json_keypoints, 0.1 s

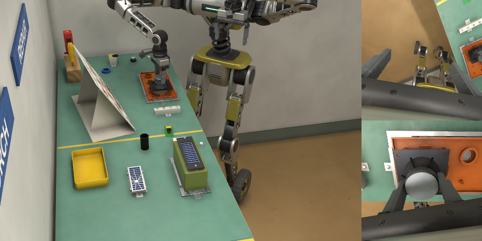R 302 -177 89, 0 0 -100, -58 -81 0, 56. L 356 191 386, 0 0 -100, 0 -100 0, 110. Base. Camera 1948 805 1090, -74 -39 -54, -47 88 1
{"right": {"points": [302.2, -177.1, 208.6, 324.4, -146.4, 88.5, 279.9, -208.3, 88.7]}, "left": {"points": [356.0, 190.7, 505.6, 356.1, 125.5, 385.7, 355.8, 255.5, 385.5]}, "base": [0.0, 0.0, 0.000]}

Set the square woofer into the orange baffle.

{"right": {"points": [300.7, -178.4, 208.1, 320.1, -152.0, 88.0, 281.2, -205.5, 88.2]}, "left": {"points": [355.8, 190.8, 505.7, 355.9, 125.7, 385.8, 355.6, 255.7, 385.6]}}
